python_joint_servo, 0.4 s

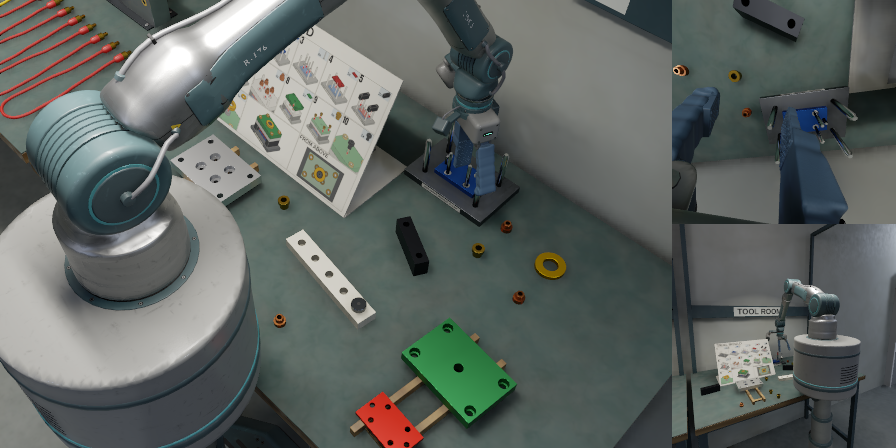R joints 7 65 81 -3 34 20, 655 -87 142, 0 -3 -100, 42 91 -3, 74. Torso joints 438. Base. Camera -175 -593 1156, 43 44 -79, 71 -70 0
arm.servo_j([0.128, 1.130, 1.418, -0.050, 0.587, 0.343])
arm.gripper.move(0.074)
torso.move(0.438)
base.move(0.000, 0.000, 0.000)

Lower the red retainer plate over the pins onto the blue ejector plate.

arm.servo_j([0.264, 1.083, 1.636, -0.132, 0.402, 0.510])
